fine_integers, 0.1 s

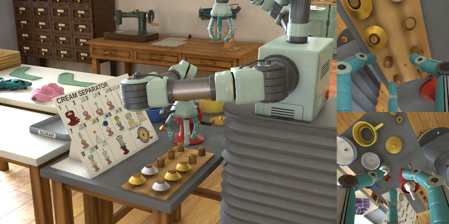R 438 -410 382, 0 0 -100, -47 88 0, 39, tips 0 -28 146, 24 14 146, -24 14 146. L 368 84 96, 0 0 -100, 99 13 0, 67, tips 0 42 146, 36 -21 146, -36 -21 147. Base. Camera -263 1374 675, 45 -84 -32, -88 -47 0
43769,-41027,38180,-7553,30494,1,3945,0,-2753,14611,2400,1399,14644,-2428,1367,14633,36844,8367,9629,20761,23547,-50,6735,0,4160,14621,3626,-2066,14612,-3618,-2072,14676,0,0,0

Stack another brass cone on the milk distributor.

43781,-41023,38185,-7552,30493,-5,4001,0,-2762,14609,2466,1434,14635,-2433,1382,14628,34990,12538,5660,20784,23578,-33,6744,0,4094,14625,3613,-2066,14618,-3644,-2099,14681,0,-7,-4
